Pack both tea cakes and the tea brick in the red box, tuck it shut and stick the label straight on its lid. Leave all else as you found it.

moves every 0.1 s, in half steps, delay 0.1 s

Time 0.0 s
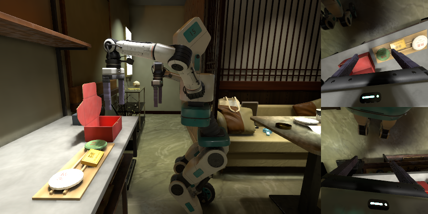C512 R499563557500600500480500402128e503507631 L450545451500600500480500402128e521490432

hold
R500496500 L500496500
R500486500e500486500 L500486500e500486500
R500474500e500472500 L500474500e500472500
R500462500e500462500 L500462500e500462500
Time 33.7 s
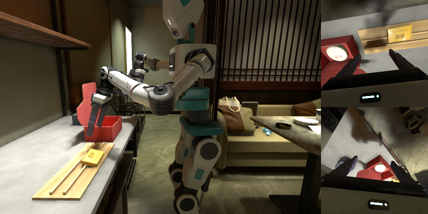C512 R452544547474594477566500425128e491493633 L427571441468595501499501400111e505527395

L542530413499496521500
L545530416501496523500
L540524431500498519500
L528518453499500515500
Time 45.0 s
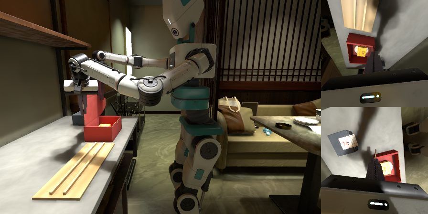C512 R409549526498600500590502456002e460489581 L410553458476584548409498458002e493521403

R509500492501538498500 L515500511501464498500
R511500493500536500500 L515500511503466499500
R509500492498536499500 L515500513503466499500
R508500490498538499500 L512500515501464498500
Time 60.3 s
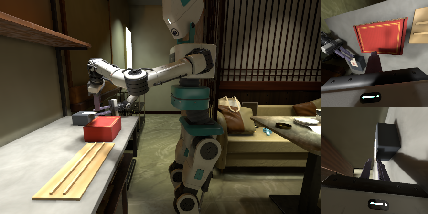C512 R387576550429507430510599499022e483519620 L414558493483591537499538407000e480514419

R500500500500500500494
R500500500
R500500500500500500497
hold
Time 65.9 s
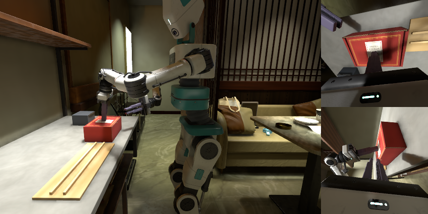C512 R449564511430513430517598500014e495525627 L421574494483597517499517402000e479517424

L513494498
L523488499
L529492501e506496483
L532504500
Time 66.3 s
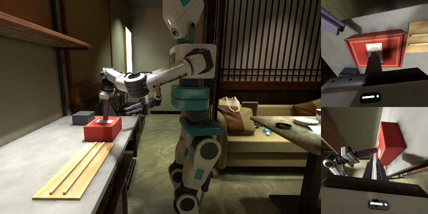C512 R449564511430512430517598500014e495525627 L425572494483597517499517402000e479517422

L522512499
L511516499
hold
L504508501
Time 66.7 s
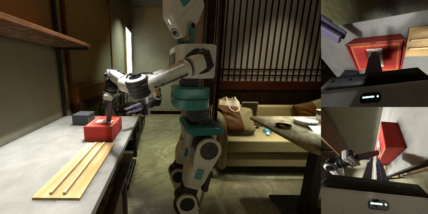C512 R449564511430512430517598500014e495525627 L428574494482597517499517402000e481518420

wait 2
R499492515 L503480499
R499482529499500497540 L504452495500500500540
R499476535499500497540 L502432480499500502540
R500476538501500498540 L504428461497500501540
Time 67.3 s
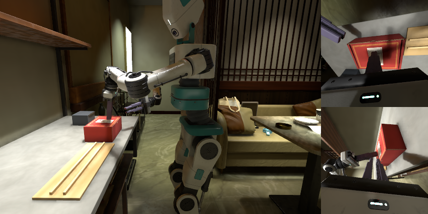C512 R449563515430513430518598500014e497522630 L429569493482597517499517402000e480516419

R499480535501500498540 L507430447497500501540
R500480532499502497540 L508434437497500501540
R500480532500502500540 L509438435497500501540
R498482531500500500540 L508440437497500501540e521464454
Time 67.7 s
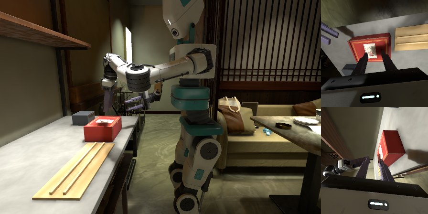C512 R449558522430514430520598500049e503515637 L430554483481597516499516401061e482510411

R498486527501500498540 L507448447497500501540
R500488519499500497540 L506462462497500501528
R501492511498500499527 L502480480
L501492492
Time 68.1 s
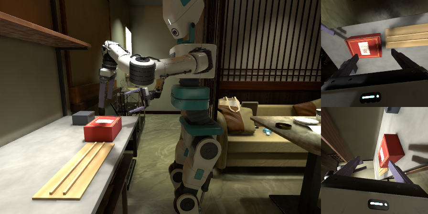C512 R449554528430515430521598500121e509510641 L432543471479597514498514401128e486503404

R497500501
hold
hold
hold
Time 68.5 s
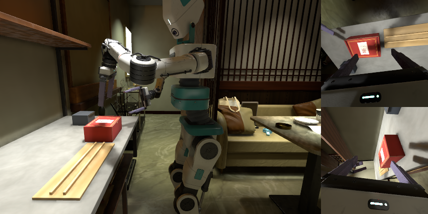C512 R449554529430514430521598499128e509509641 L432542470479597514498514401128e487503403

hold
hold
hold
hold
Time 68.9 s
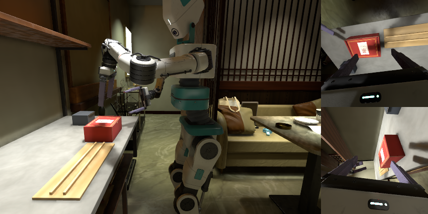C512 R449554529430514430521598499128e509509641 L432542470479597514498514401128e487503403

hold
hold
hold
hold
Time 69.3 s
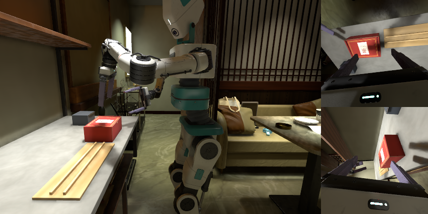C512 R449554529430514430521598499128e509509641 L432542470479597514499514401128e487503403

done
